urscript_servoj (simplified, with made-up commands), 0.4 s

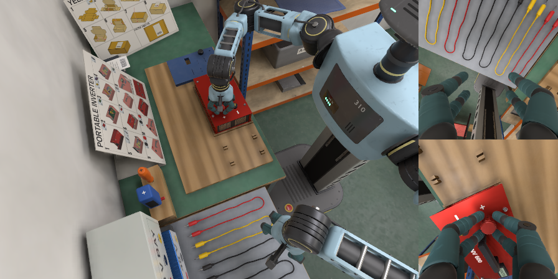R joints 61 66 -59 124 -97 100 -102, 395 -248 105, 0 0 -100, 92 -40 0, 12, tips 19 -14 131, 19 14 131, -19 14 131, -19 -14 131. L joints 110 63 -99 116 -78 94 -12, 419 242 183, 0 0 -100, 43 -90 0, 66, tips 18 41 131, 19 -41 131, -19 -41 131, -19 41 131. Torso joints 680. Base. Camera 578 235 896, -10 -43 -90, -93 36 -6
right: servoj([1.0623, 1.1453, -1.0214, 2.1628, -1.6966, 1.7464, -1.7804])
right: rq_move(227)
right: set_thumb([0.019, -0.014, 0.131])
right: set_index([0.019, 0.014, 0.131])
right: set_middle([-0.019, 0.014, 0.131])
right: set_ring([-0.019, -0.014, 0.131])
left: servoj([1.9208, 1.0990, -1.7242, 2.0267, -1.3585, 1.6419, -0.2072])
left: rq_move(105)
left: set_thumb([0.018, 0.041, 0.131])
left: set_index([0.019, -0.041, 0.131])
left: set_middle([-0.019, -0.041, 0.131])
left: set_ring([-0.019, 0.041, 0.131])
set_torso([0.680])
set_base([0.000, 0.000, 0.0000])

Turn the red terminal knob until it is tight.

right: servoj([1.0752, 1.1474, -1.0355, 2.1635, -1.6928, 1.7418, -2.7702])
right: rq_move(254)
right: set_thumb([0.019, -0.004, 0.131])
right: set_index([0.019, 0.005, 0.131])
right: set_middle([-0.019, 0.006, 0.131])
right: set_ring([-0.019, -0.005, 0.131])
left: rq_move(104)
left: set_thumb([0.018, 0.042, 0.131])
set_base([0.000, 0.000, 0.0004])
